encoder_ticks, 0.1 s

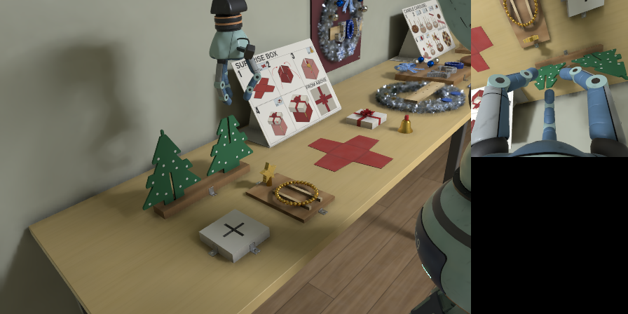R joints 29 21 93 5 58 -38, 447 -247 1047, 3 -1 -100, 99 12 2, 39, tips 0 -28 147, 23 13 147, -23 13 147. Torso joints 282. Base. Camera 273 562 1309, 20 -87 -46, -98 -18 -10
2380,2290,3102,2101,2709,1612,39,0,-28,147,23,13,147,-23,13,147,282,0,0,2048

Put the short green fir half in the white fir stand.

2394,2315,3080,2104,2702,1699,39,0,-28,147,24,14,147,-24,14,147,282,0,0,2048
